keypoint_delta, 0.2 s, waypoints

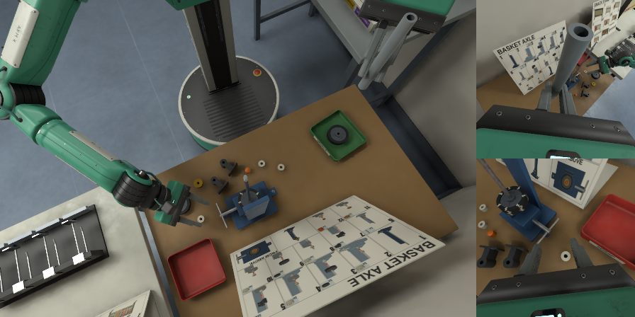R -159 743 66, 66 72 -23, -32 -1 -95, 53. L 198 375 262, -30 64 -71, -92 0 39, 15. Base. Camera 812, -6 95 30, 100 7 0

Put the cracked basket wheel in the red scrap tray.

R535486543512501505477501465 L500500500507500498494500503 B500500500
